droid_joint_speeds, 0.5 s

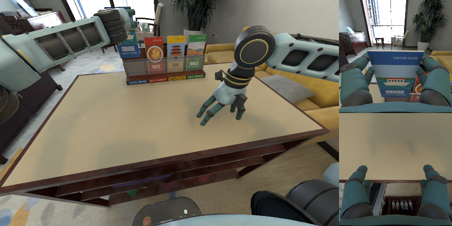R joints 144 65 -122 126 117 -93 146, 357 -241 893, 0 0 -100, 0 -100 0, 112, tips 18 -66 131, 19 66 131, -19 66 131, -19 -66 131. L joints 114 14 -102 64 -149 49 -8, 763 64 1119, 100 0 -3, 0 -100 0, 92, tips 19 54 131, 19 -54 131, -19 -55 131, -19 55 132. Torso joints 495. Base. Camera 131 -17 1195, 67 -13 -73, -19 -98 0

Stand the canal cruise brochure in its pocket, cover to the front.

[0.00, 0.00, 0.00, 0.00, 0.00, 0.00, 0.00, 0.00, 0.000, 0.000, 0.000, 0.000, 0.000, 0.000, 0.000, 0.000, 0.000, 0.000, 0.000, 0.000, -0.10, -0.27, 0.01, -0.53, 0.08, -0.23, -0.15, 0.31, 0.000, 0.000, 0.000, 0.000, 0.000, 0.000, 0.000, 0.000, 0.000, 0.000, 0.000, 0.000, 0.000, 0.000, -0.001, 0.000]
